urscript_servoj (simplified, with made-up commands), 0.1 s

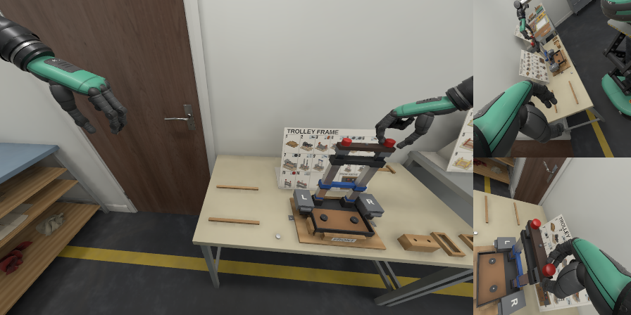R joints 112 67 -101 69 121 -73 -48, 547 -410 1123, -1 -1 -100, 67 74 -1, 27, tips 15 26 124, 24 68 125, 6 67 125, -10 41 65, -22 39 59. L joints 72 69 -31 93 117 -106 -47, 407 334 1212, 0 0 -100, -17 99 0, 38, tips 15 -20 125, 24 -73 125, 7 -74 126, -10 -40 66, -21 -39 60. Torso joints 306. Base. Head 5 35. Camera 116 7 1375, 78 7 -62, 9 -100 -1
right: servoj([1.9609, 1.1641, -1.7597, 1.2055, 2.1123, -1.2785, -0.8346])
right: rq_move(184)
right: set_thumb([0.015, 0.026, 0.124])
right: set_index([0.024, 0.068, 0.125])
right: set_middle([0.006, 0.067, 0.125])
right: set_ring([-0.010, 0.041, 0.065])
right: set_little([-0.022, 0.039, 0.059])
left: servoj([1.2492, 1.2120, -0.5456, 1.6243, 2.0375, -1.8491, -0.8230])
left: rq_move(153)
left: set_thumb([0.015, -0.020, 0.125])
left: set_index([0.024, -0.073, 0.125])
left: set_middle([0.007, -0.074, 0.126])
left: set_ring([-0.010, -0.040, 0.066])
left: set_little([-0.021, -0.039, 0.060])
set_torso([0.306])
set_base([0.000, 0.000, 0.0000])
set_head([0.0886, 0.6035])

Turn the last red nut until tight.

right: servoj([1.9441, 1.1231, -1.7487, 1.1266, 2.1764, -1.3493, -0.9755])
right: rq_move(204)
right: set_thumb([0.015, 0.030, 0.124])
right: set_index([0.024, 0.064, 0.125])
right: set_middle([0.006, 0.064, 0.125])
right: set_ring([-0.010, 0.041, 0.066])
right: set_little([-0.021, 0.039, 0.060])
left: servoj([1.2491, 1.2170, -0.5426, 1.6309, 2.0424, -1.8485, -0.8192])
left: set_ring([-0.010, -0.040, 0.065])
set_base([0.000, 0.000, 0.0002])
